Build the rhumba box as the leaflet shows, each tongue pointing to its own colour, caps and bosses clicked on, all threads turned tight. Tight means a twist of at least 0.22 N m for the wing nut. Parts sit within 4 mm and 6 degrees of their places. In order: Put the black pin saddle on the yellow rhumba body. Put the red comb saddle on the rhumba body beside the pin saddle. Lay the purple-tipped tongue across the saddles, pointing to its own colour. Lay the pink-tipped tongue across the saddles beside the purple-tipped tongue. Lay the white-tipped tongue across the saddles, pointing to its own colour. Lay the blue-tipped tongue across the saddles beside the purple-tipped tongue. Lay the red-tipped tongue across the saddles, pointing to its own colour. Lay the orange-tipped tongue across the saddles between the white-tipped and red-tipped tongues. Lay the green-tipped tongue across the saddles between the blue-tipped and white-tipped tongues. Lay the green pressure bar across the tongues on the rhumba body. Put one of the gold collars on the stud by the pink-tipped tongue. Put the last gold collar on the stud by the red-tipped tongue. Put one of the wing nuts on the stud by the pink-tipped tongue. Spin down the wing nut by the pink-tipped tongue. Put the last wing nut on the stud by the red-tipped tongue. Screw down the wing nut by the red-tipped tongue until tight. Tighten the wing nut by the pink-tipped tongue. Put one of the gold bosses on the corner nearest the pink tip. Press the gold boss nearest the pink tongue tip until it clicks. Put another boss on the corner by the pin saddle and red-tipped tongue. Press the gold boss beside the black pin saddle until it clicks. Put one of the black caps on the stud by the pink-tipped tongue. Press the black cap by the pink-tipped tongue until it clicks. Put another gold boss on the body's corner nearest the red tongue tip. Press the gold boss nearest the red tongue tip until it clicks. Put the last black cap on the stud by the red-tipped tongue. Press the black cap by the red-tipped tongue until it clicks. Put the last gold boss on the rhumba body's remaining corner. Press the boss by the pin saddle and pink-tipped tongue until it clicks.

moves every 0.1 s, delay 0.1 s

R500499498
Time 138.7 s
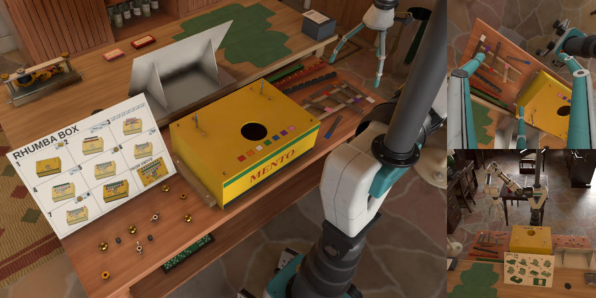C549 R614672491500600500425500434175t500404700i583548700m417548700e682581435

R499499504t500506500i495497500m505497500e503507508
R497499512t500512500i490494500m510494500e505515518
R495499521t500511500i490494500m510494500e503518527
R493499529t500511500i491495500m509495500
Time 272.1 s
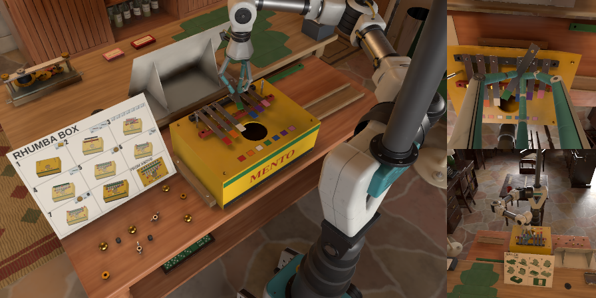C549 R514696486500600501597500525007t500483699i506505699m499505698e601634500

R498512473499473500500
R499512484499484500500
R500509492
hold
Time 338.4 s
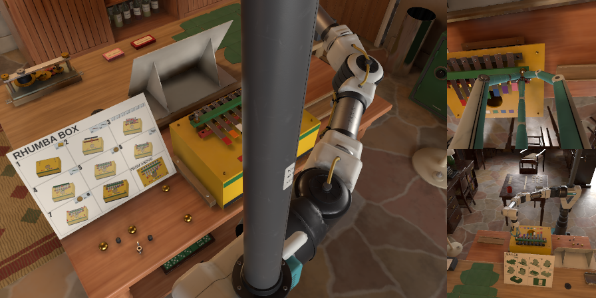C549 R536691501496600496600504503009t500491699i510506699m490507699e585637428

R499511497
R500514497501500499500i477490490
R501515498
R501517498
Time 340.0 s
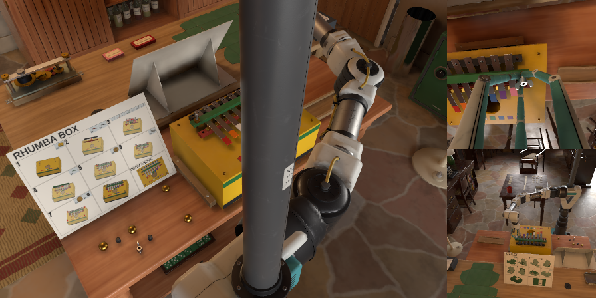C549 R535698501497600497600503504004t500491700i509501700m492502700e586639428

Rt500515493i478491490m521490490
Rt500512494
Rt500513495i480494492m520492491
hold
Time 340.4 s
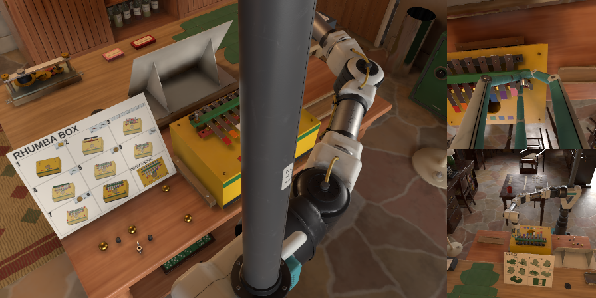C549 R535698501497600497600503504000t500497698i506498698m495499698e586639428

hold
Rt500496502i495503502m500504501
Rt500502499i492501498m508499497
Rt500509496i483496493m516494493
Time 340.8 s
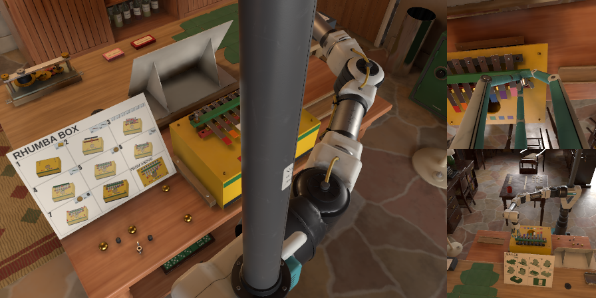C549 R535698501497600497600503504000t500495699i507498699m493500699e586639428

Rt500515494i477493489m522490490
Rt500512495i480494491m519492491
Rt500504498i489500496m510497496
Rt500495501i500506500m499503500
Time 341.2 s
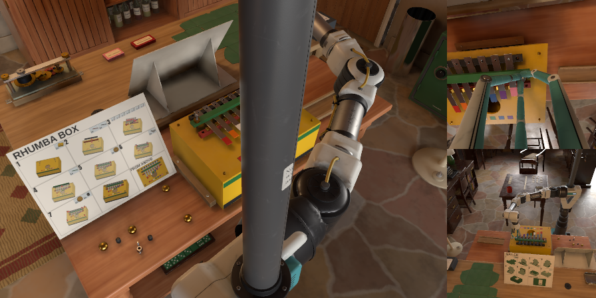C549 R535698500497600497600503504000t500495698i507498699m494501699e586639428

Rt500492502i504508501m495505501
hold
Ri501506500m497504500
Ri500502500
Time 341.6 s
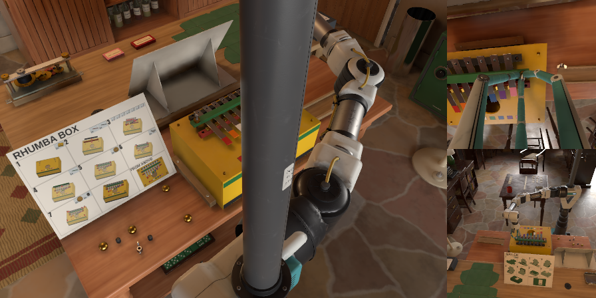C549 R536698501497600497600503503010t500488700i511505700m490505700e586639428

hold
Ri500499500m500499500
Rm500499500
hold
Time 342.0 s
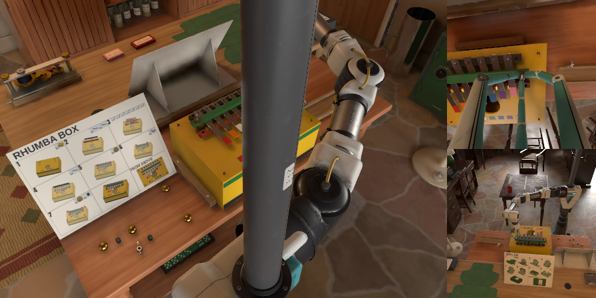C549 R536698501497600497600503503013t500487700i511507700m489507699e586639428

hold
hold
hold
hold
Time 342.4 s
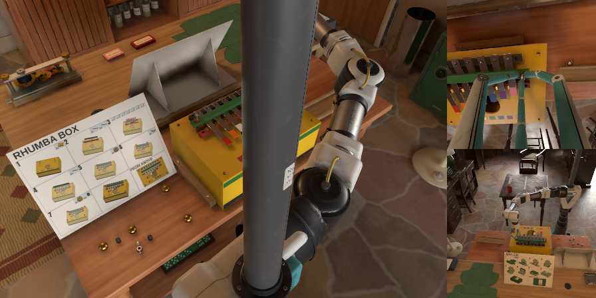C549 R536698501497600497600503503012t500487700i511506700m489506699e586639428

hold
hold
hold
R500488498t500495499i504502499m496503500
R500478498t500489499i509505499m491506500
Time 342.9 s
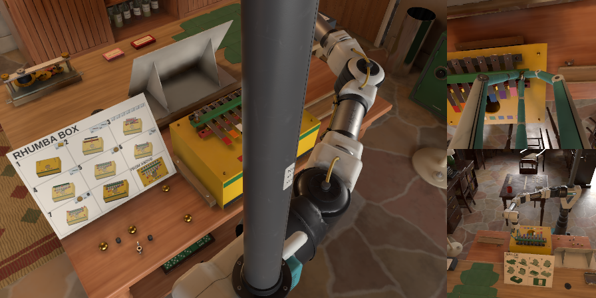C549 R536698501497600497600503504013t500487700i511506700m489506699e586639428

R500466498t500490500i509505500m491506500
R500460498
R499463498m498501500
R499471498i501501500
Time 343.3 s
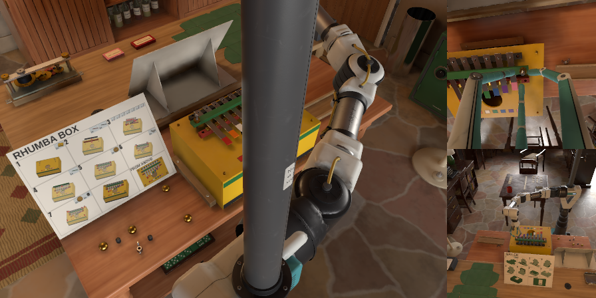C549 R536689501497600498600503503035t500476700i520512699m479512699e585637428

R499482498
hold
hold
hold
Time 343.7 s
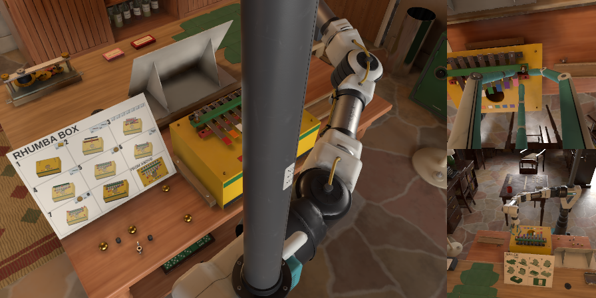C549 R536683501497600497600503503035t500476700i521512699m479512699e584634429

hold
hold
B500496500
B500487500
B500476500
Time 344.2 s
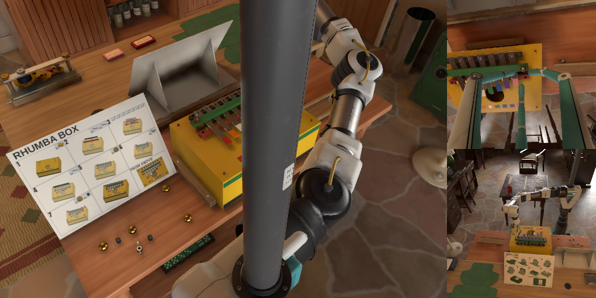C549 R536683501497600497600503503035t500476700i521512699m479512699e584634429

R504501501 B500467500
B500458500
B501452500
B501446500
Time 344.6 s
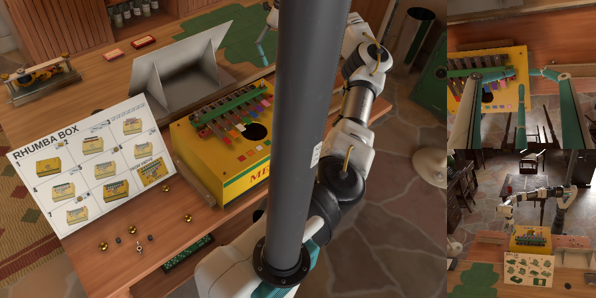C549 R545683509497600497600503503035t500476700i521512699m479512699e593635437

B501443500
B500440500
B500439500
B500438500
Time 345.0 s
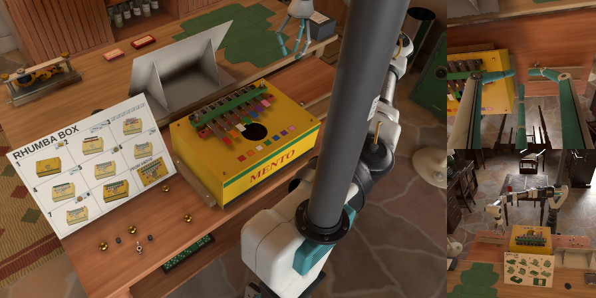C549 R566683528497600497600503503035t500476700i521512699m479512699e611635454

B501440500
B501444500
B500449500
B500456500
